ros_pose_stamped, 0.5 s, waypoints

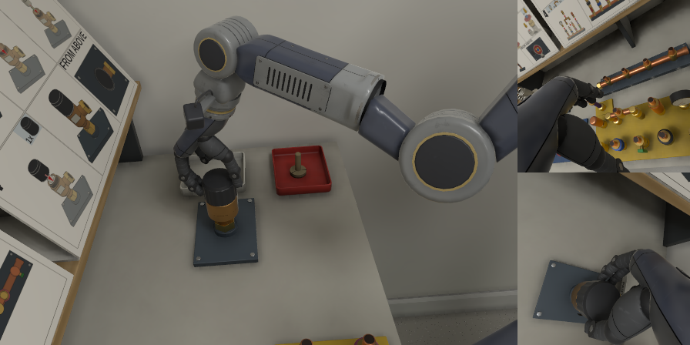R 486 -526 120, -27 20 -94, 76 -56 -34, 53, tips 14 12 125, 24 80 125, 6 80 125, -10 42 57, -22 41 52. L 425 -52 263, 0 0 -100, -100 0 0, 96, tips 15 12 123, 21 -106 124, 4 -106 125, -13 -107 122, -28 -104 102. Base. Camera 582 4 591, -23 -73 -65, -94 35 -6
right_pose: {position: {x: 0.4862, y: -0.5259, z: 0.1202}, orientation: {x: -0.879, y: -0.445, z: 0.076, w: 0.154}}
right_gripper: {position: 0.0528}
right_thumb: {thumb_x: 0.0144, thumb_y: 0.0121, thumb_z: 0.1247}
right_index: {index_x: 0.0242, index_y: 0.0798, index_z: 0.1253}
right_middle: {middle_x: 0.0058, middle_y: 0.0801, middle_z: 0.1253}
right_ring: {ring_x: -0.0097, ring_y: 0.0416, ring_z: 0.0568}
right_little: {little_x: -0.0217, little_y: 0.0412, little_z: 0.0516}
left_pose: {position: {x: 0.4251, y: -0.0521, z: 0.2631}, orientation: {x: -0.707, y: 0.707, z: 0.002, w: 0.000}}
left_gripper: {position: 0.0960}
left_thumb: {thumb_x: 0.0150, thumb_y: 0.0120, thumb_z: 0.1231}
left_index: {index_x: 0.0211, index_y: -0.1057, index_z: 0.1242}
left_middle: {middle_x: 0.0040, middle_y: -0.1062, middle_z: 0.1253}
left_ring: {ring_x: -0.0125, ring_y: -0.1069, ring_z: 0.1215}
left_little: {little_x: -0.0282, little_y: -0.1044, little_z: 0.1022}
base: {forward: 0.0000, left: 0.0000, turn_left: 0.000}

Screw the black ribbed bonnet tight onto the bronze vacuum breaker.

right_pose: {position: {x: 0.4845, y: -0.5258, z: 0.1208}, orientation: {x: -0.982, y: 0.070, z: -0.014, w: 0.173}}
right_gripper: {position: 0.0380}
right_thumb: {thumb_x: 0.0176, thumb_y: 0.0449, thumb_z: 0.1177}
right_index: {index_x: 0.0220, index_y: 0.0616, index_z: 0.1225}
right_middle: {middle_x: 0.0057, middle_y: 0.0625, middle_z: 0.1203}
right_ring: {ring_x: -0.0107, ring_y: 0.0426, ring_z: 0.0558}
right_little: {little_x: -0.0217, little_y: 0.0422, little_z: 0.0506}
left_pose: {position: {x: 0.4250, y: -0.0519, z: 0.2631}, orientation: {x: -0.707, y: 0.707, z: 0.001, w: 0.000}}
